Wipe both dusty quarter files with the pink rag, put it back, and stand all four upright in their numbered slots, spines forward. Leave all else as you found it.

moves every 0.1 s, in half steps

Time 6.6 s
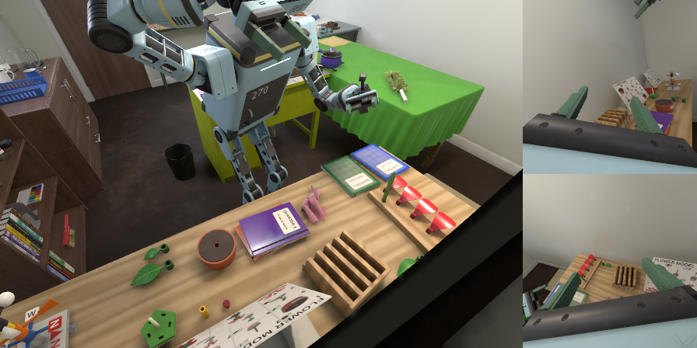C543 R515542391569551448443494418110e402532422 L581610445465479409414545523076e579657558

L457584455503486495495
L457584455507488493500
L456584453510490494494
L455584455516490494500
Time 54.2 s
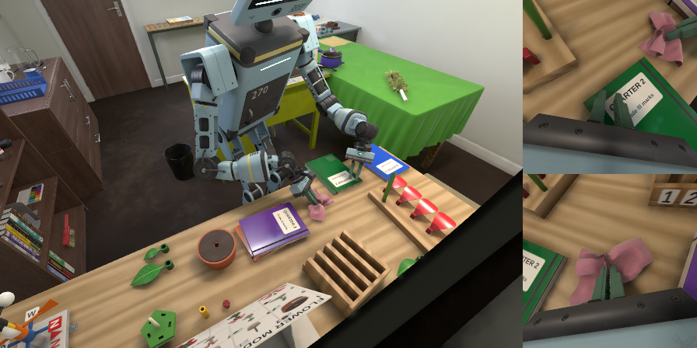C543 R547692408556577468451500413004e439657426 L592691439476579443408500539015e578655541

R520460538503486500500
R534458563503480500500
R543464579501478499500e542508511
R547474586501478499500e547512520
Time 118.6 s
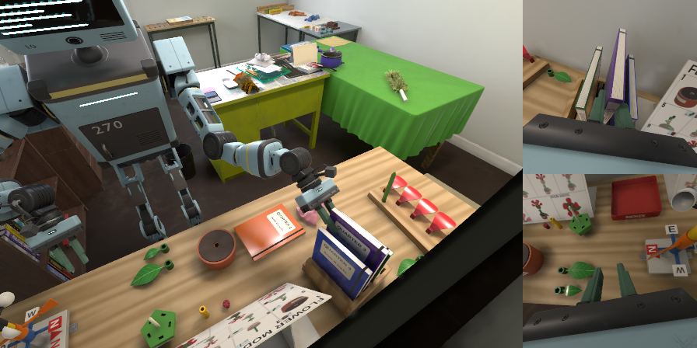C543 R365657326541577451423500436026e265616357 L548640344551553433420500440016e457627423

L506516492
L503524495
L503536497
L501542499
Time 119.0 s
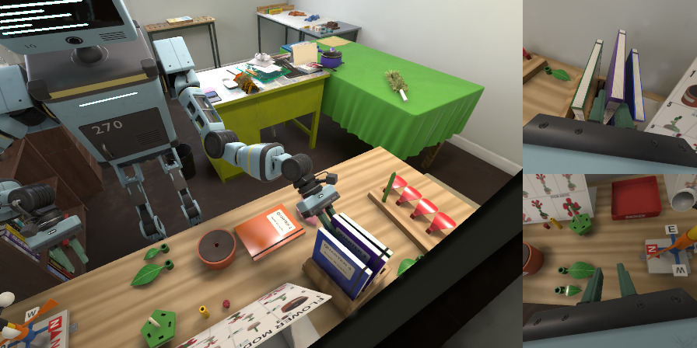C543 R365657327541577451423500436026e265616357 L549646343551554433420500439016e458626423

L500536500
L497526500
L497516500
L497508500
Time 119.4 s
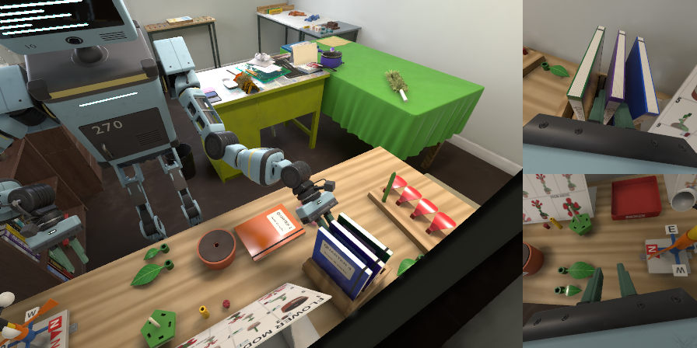C543 R365656327541577451423500436026e265616357 L549652343552553433420500439016e457628424

hold
hold
L500500500499500499500
hold
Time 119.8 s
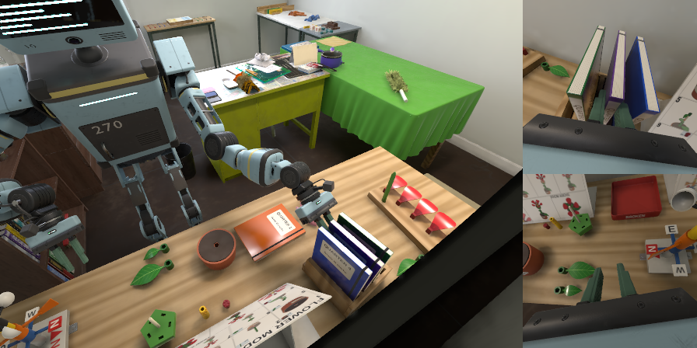C543 R365657327541577451423500436026e265616357 L548652343552552432420501439016e457629425

hold
hold
L501500499501500501510
hold
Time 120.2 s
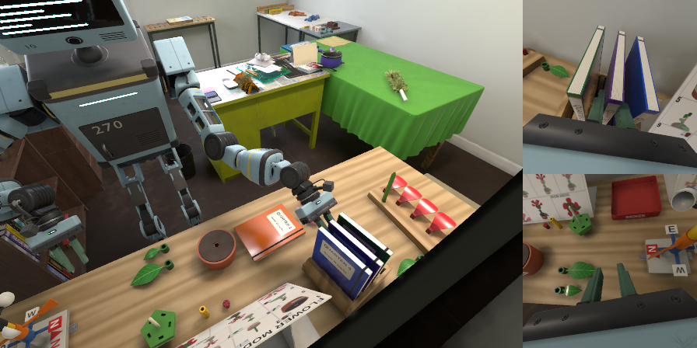C543 R365657327541577451423500436026e265616357 L549652343552552432420500439025e457629425

hold
L491498511
L482488522
L469472541
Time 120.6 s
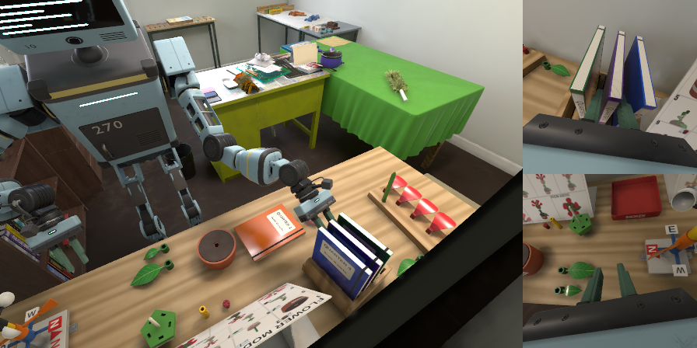C543 R365657327541577451423500436026e265616357 L547651345552553433420501439026e455632425

L458460556
L445474559503508497500
L436500554505516493496
L429532547505524490500e457564548
